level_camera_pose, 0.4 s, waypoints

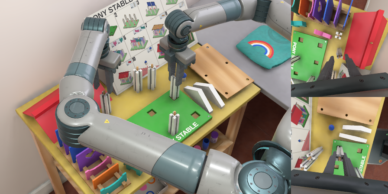R 103 1068 947, 1 100 -1, 65 -1 -76, 24. L -148 1035 885, 0 100 0, -91 0 40, 41. Base. Camera 1908, 0 78 63, 100 0 0
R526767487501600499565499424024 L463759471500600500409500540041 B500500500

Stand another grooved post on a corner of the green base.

R526772487501600499565499424001
